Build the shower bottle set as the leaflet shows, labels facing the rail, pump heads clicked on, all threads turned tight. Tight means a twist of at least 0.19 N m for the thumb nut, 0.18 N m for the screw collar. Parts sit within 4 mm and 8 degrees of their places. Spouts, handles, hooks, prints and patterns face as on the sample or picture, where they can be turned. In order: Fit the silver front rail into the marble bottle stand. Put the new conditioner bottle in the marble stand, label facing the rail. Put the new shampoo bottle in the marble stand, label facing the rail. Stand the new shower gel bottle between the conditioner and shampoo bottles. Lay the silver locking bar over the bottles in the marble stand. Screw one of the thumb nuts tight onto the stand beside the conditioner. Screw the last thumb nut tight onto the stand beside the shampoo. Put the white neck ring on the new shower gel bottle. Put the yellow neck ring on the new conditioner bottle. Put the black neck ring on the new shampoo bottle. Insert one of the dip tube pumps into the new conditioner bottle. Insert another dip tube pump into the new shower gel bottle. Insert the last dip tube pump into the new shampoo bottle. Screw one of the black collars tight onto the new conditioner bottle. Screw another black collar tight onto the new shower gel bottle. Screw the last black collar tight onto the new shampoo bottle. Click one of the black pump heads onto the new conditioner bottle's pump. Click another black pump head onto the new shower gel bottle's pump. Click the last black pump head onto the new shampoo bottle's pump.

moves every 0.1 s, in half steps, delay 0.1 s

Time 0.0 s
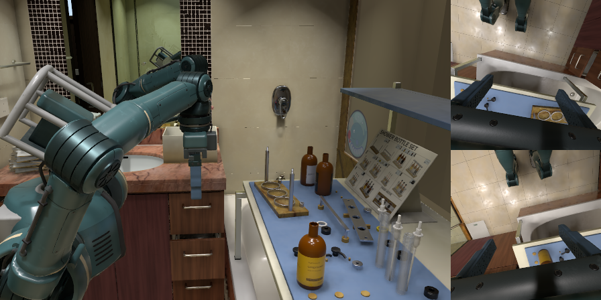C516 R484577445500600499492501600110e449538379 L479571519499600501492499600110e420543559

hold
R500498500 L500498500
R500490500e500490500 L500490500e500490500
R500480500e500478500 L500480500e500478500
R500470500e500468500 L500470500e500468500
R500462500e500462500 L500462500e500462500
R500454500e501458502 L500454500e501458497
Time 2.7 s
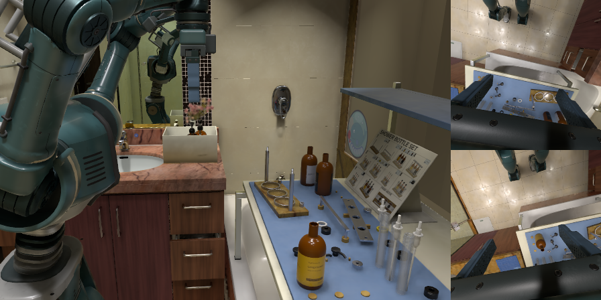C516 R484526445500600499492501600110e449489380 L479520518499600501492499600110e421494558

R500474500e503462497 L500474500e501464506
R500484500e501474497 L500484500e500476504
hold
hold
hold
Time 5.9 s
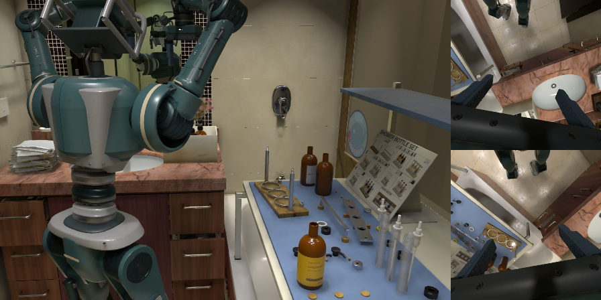C516 R465520575501600499413501549110e500481510 L401514612499600500412500548110e335486586

B505505518
B503502509
hold
hold
hold
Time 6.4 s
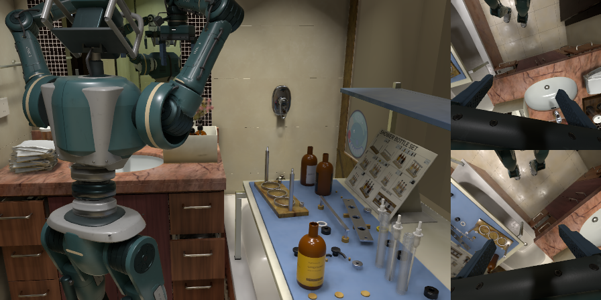C516 R459520582501600500410501543110e499481520 L393514615499600500410500543110e329486585

hold
hold
R503500501
R510502502501506502500
R521504508502512504500e524514504
R535508513502520508500e539526508
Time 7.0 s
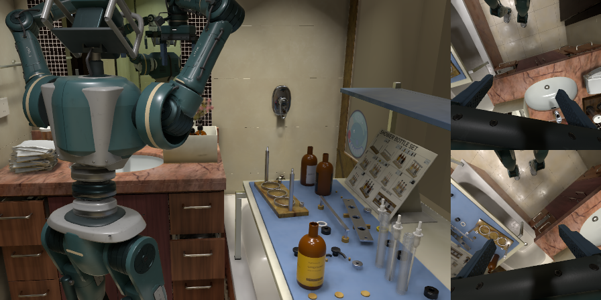C516 R460520582500600500410500545110e500481519 L393514615499600500410499543110e329486585

R552514518502530510500e552536507
R568520519503540512500e562548505
R583526521502548514500e572560502
R596536522500556515500e575570496
R610548519499566516500e578580488
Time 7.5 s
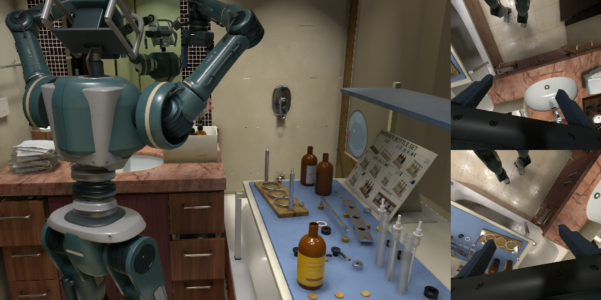C516 R476525586490599504429490570110e515493520 L393514615499600500410500543110e329486585

R624560511497574517500e576590478
R634570500494582516500e570596465
R640582488491588513500e561598452
R646590472490592511500e552596441
R646596454486596509500e541590431
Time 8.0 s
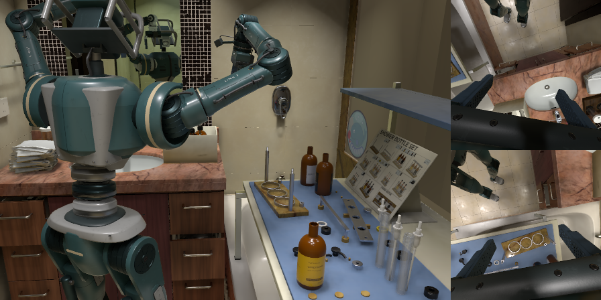C516 R511542587481597512497488599110e535518512 L393514615499600500410499543110e329486585

R640596435485594505500e528580427
R631592422483592501500e518570424
R619584410481590498500e507554420
R607574402482582495500e500542425
R591562401481574493500e495532432
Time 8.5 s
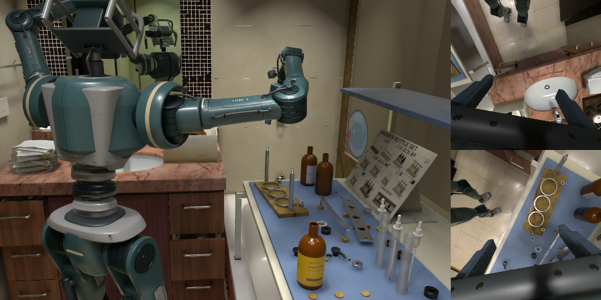C516 R548568567488599512576502564110e541539490 L393514615499600500410500543110e329486585

R575548406483564492500e494524439
R559534418487552491500
R541524437490538492500
R526516457493526494500
R512508479495514498500
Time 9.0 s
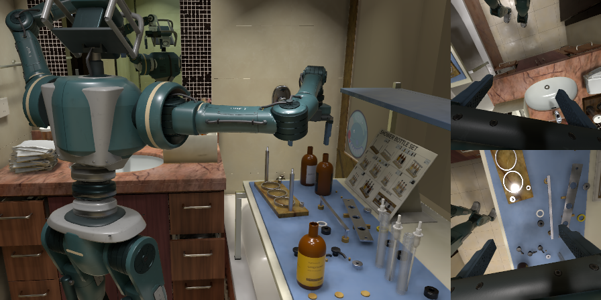C516 R567580543499600502599501513110e538545474 L393514615499600500410499543110e329486585

R504502494497504499500
R500500500
hold
hold
R503516501500500500460
R508536503500498500460
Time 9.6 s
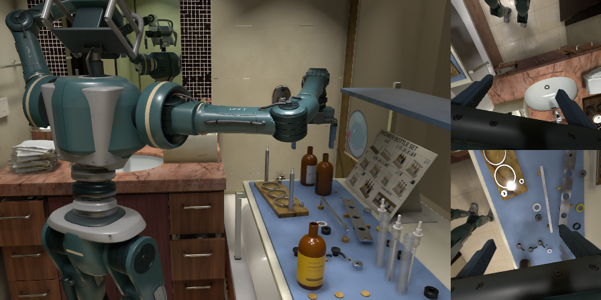C516 R569581540500600500600500507110e538545473 L393514615499600500410499543110e329486585

R520558504500498500460
R531576505500500500460
R545584508500500500460
R555586510500498500460
R558586511500498500461
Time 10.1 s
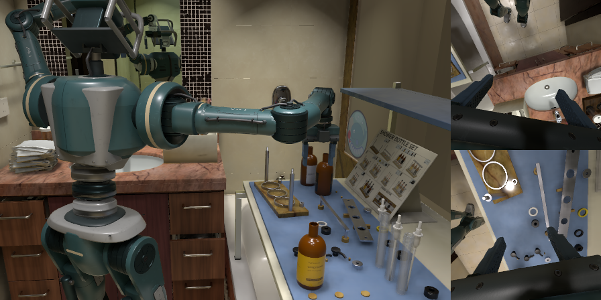C516 R575598541500600500600501508069e538547475 L393514615499600500410499543110e329486585

R556584512
R545580508501500497500
R534572506
R521554503
R510538502
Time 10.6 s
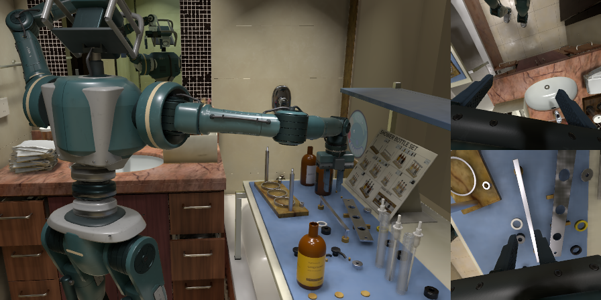C516 R589621543500600500600500509030e541552486 L393514615499600500410499543110e329486585

R503520501
hold
hold
hold
R500522500
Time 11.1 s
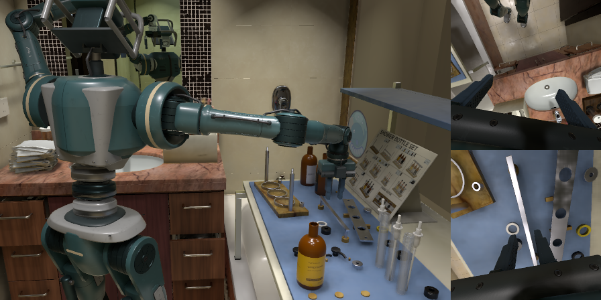C516 R590627543500600500600500509030e541554488 L393514615499600500410499543110e329486585

R499546498
R500546500
R500536500
R500532500
R500532500
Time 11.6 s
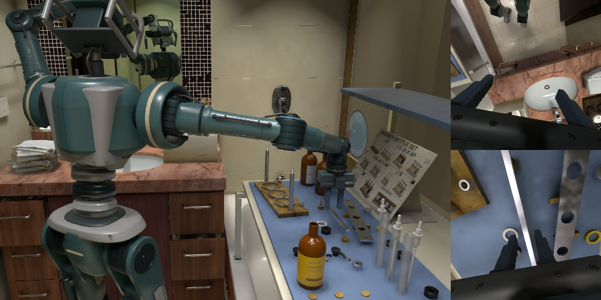C516 R590637543500600500600500509030e541557490 L393514615499600500410499543110e329486585

R500526500
R500516500
R500508500
hold
hold
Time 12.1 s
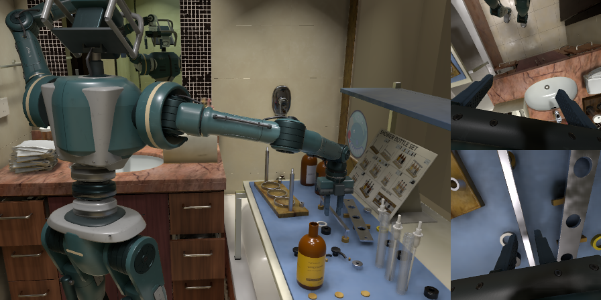C516 R590642543500600500600500509030e541559492 L393514615499600500410499543110e329486585

R500500500500500500477
hold
hold
hold
hold
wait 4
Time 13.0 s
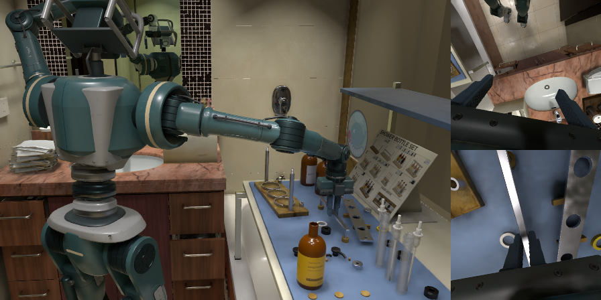C516 R590642543500600500600500509011e541559492 L393514615499600500410499543110e329486585

hold
R500496500
R500484500500500500504
R499472503
R492472517500498500500
R483474534
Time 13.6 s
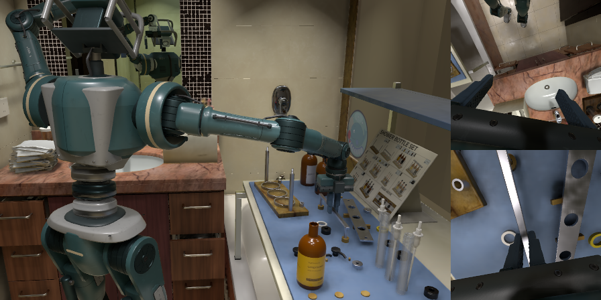C516 R590639543500600500600500509011e541558491 L393514615499600500410499543110e329486585

R471474555500498500500
R463470572500496500500
R456468582498494501500
R458470586500494500500
R454480587501494502500
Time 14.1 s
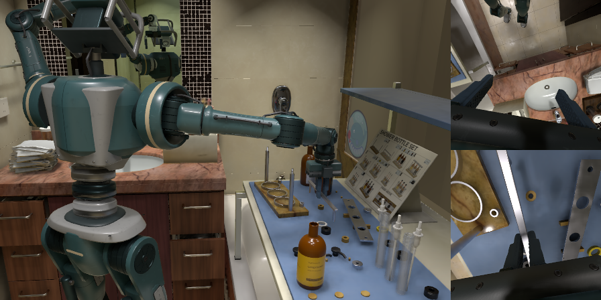C516 R582631559500600499599500512011e541557498 L393514615499600500410499543110e329486585

R452490586501494502500
R449496590500494500500e486498566
R449498585500494500500
R451500580500494500500
R459504568
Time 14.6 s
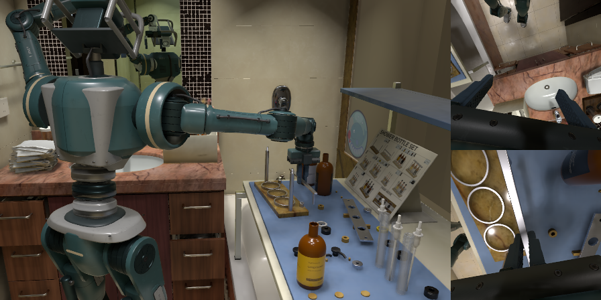C516 R569628584499600500598501518011e539557516 L393514615499600500410499543110e330486585

R470508549502496499500
R481510531502496499500
R493508514
hold
R500500500
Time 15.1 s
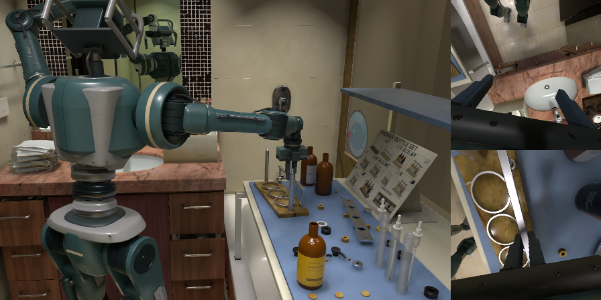C516 R562630596500600500598500521011e535559527 L393514615499600500410499543110e330486584

hold
hold
R500506500
R500514500
R498518501
R500518500
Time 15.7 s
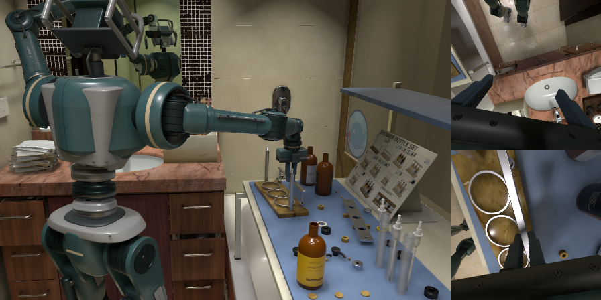C516 R562632596500600500598500521011e535560527 L393514615499600500410499543110e330486585

R500520500
R500518500
R500514500
R500510500
hold
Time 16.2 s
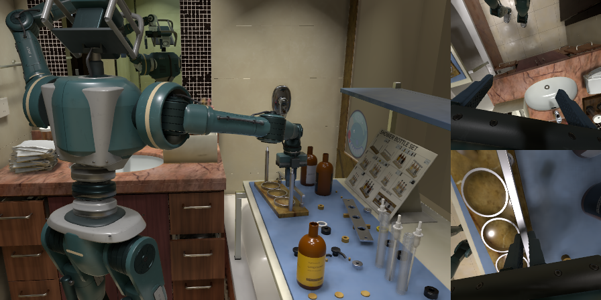C516 R562636596500600500598500521011e534562528 L393514615499600500410499543110e330486585

hold
hold
R500500500500500500532
hold
hold
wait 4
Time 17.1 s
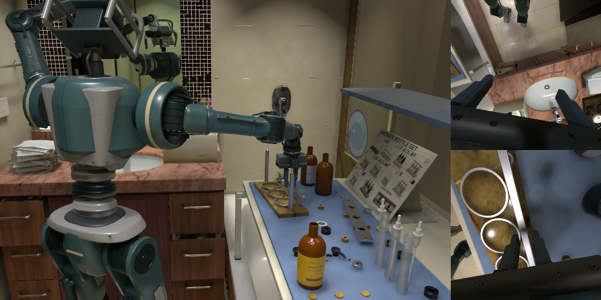C516 R562637596500600500598500521027e534562528 L393514615499600500410499543110e330486585

hold
hold
hold
R500490500
R500470500
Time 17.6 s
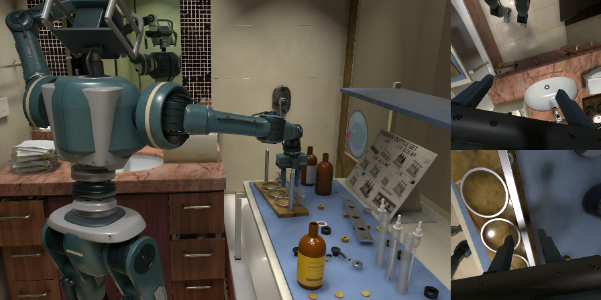C516 R562637596500600500598500521043e534562528 L393514615499600500410499543110e330486585

R500446491
R499428474498502501500
R499416459500506500500
R497416446500508500500
R497420435498514501500
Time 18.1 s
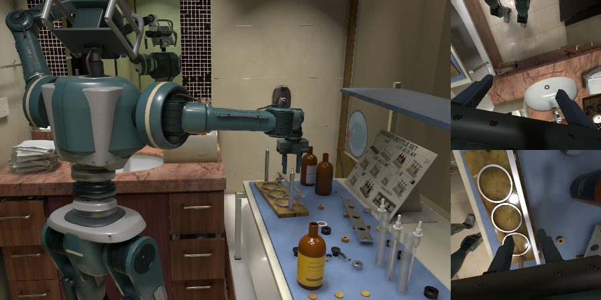C516 R562619589500600500598500518043e538555520 L393514615499600500410499543110e330486585

R494426426498522501500
R494438417500528500500
R496452409500532500500
R496464405499536503500
R493478404499536503500
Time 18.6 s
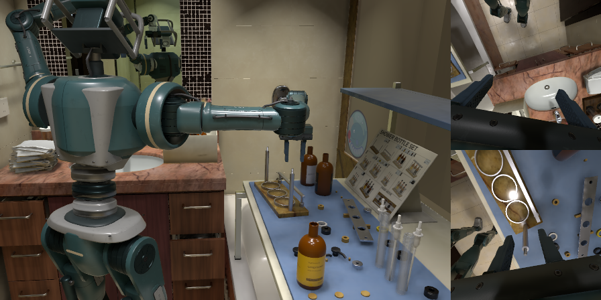C516 R560601567501600500600499494043e542548496 L393514615499600500410499543110e330486585

R495488403498536501500
R495494399498536501500
R495498394498534501500
R495502394501532502500
R498504395501528502500
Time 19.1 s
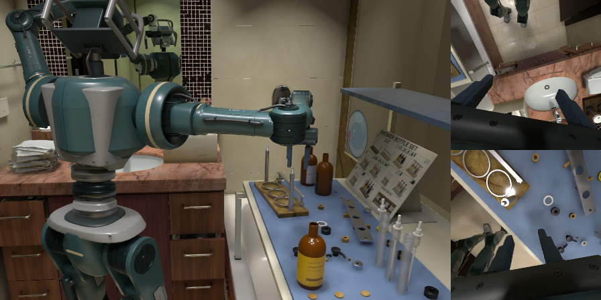C516 R558599539500600500592500461043e536547469 L393514615499600500410499543110e330486585

R498504395498524501500e453498414 Le498500501
R496504396498522501500e449504418
R498504395500522500500
R498506395498518501500
R497504393498516501500
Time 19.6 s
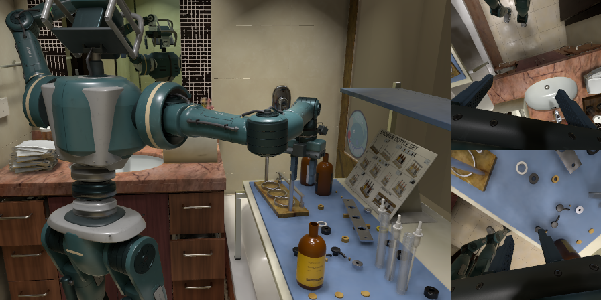C516 R556600510500600500581500441043e522546445 L393514615499600500410499543110e329487585

R498504395500514500500e429498436
R499504397500512500500e431504446
R498504395498510501500e432502454
R497502393498508501500e433498460
R498504400500506500500e439498469
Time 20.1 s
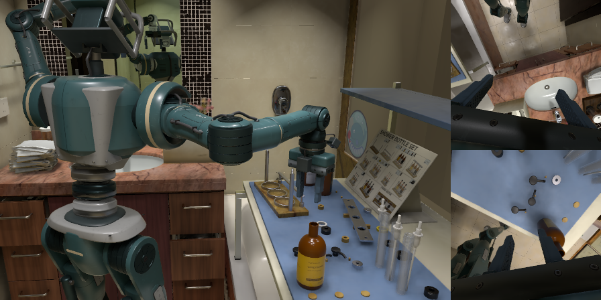C516 R555601481500600500574500432043e502546430 L393514615499600500410499543110e329486585

R499504408500506500500e444500473
R500506428e458504482
R500508452
R501508473
R499504489
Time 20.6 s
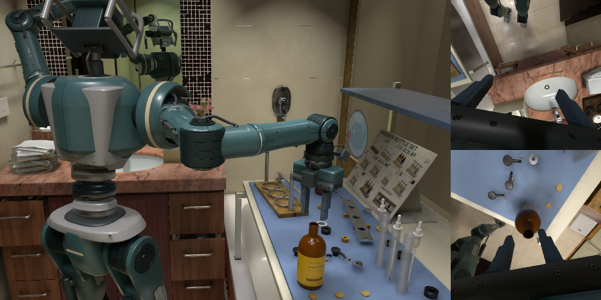C516 R554602461500600500571500430043e488546424 L393514615499600500410499543110e329486585

hold
hold
hold
R501510502
R501520502500502500500
R500524500
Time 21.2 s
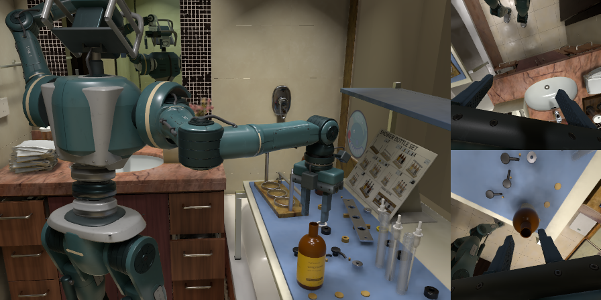C516 R554603460499600500571500430043e488546424 L393514615499600500410499543110e329486585

R500526500
R500528500
R500528500
R502522499
R500514500
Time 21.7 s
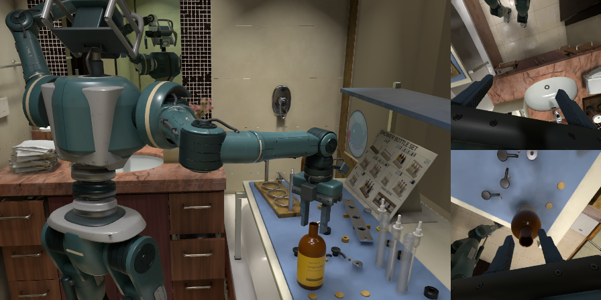C516 R554611460500600500571500429043e488547424 L393514615499600500410499543110e329486585

R500506500
hold
hold
R500500500500500500474
hold
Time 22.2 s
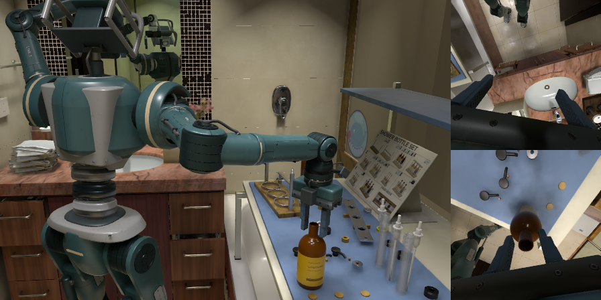C516 R554612460500600500571500429043e489548424 L393514615499600500410499543110e329486585

hold
hold
hold
hold
R500494500500496500494
R499484503500490500500
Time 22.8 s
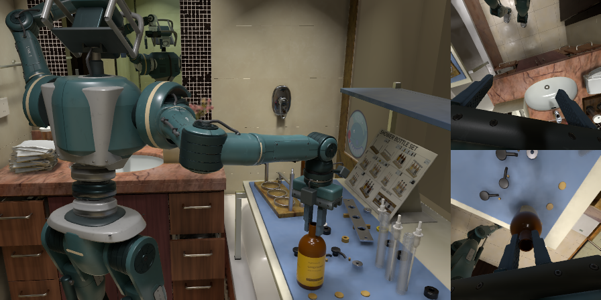C516 R554613460500600500571500429022e489548424 L393514615499600500410499543110e329486585

R496476515500480500500e503500501
R494472536500468500500e512498503
R489470558500458500500e523496507
R483466578500454500500e532496512
R477466592500452500500
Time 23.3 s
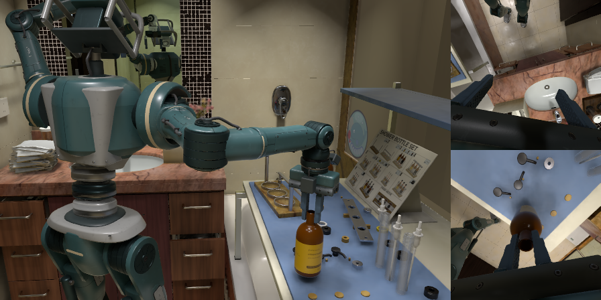C516 R553606468500600499586500448022e491547425 L393514615499600500410499543110e329486585

R473468599500454500500
R471472599500456500500
R471476599500458500500e557502533
R471480599503458501500e565510545
R470482602501458502500
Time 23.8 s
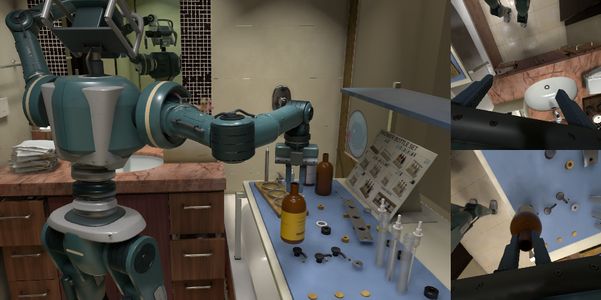C516 R546598495500600499599500489022e505545431 L393514615499600500410499543110e329486585

R472486601500460500500
R472492601500462500500
R474492605502460499500
R475496604502460499500
R481500606501460502500
